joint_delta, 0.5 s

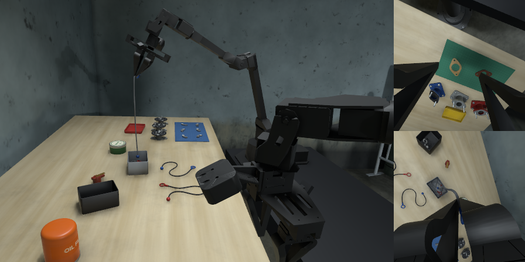R joints 5 18 43 -1 94 109, 557 -429 339, 43 2 -90, 88 -25 41, 3. L joints 39 3 92 2 84 42, 348 225 175, -1 -4 -100, -6 100 -4, 66. Camera 523 542 466, -17 -93 -32, -99 17 4

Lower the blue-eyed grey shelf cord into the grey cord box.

R506468654502419508497
